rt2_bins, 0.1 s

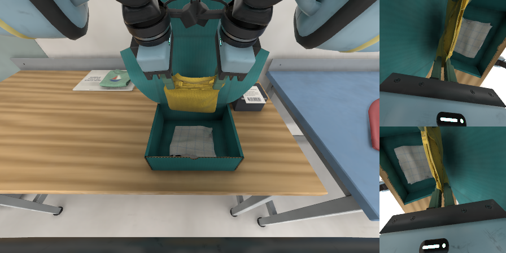R 522 -70 219, 34 8 -94, 94 0 34, 8. L 525 50 218, 32 -10 -94, -95 0 -32, 8. Base. Head 0 50. Camera 222 0 401, 64 0 -77, 0 -100 0

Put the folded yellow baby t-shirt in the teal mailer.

0 129 128 120 128 127 127 246 129 128 119 128 128 128 243 128 128 128 128 128
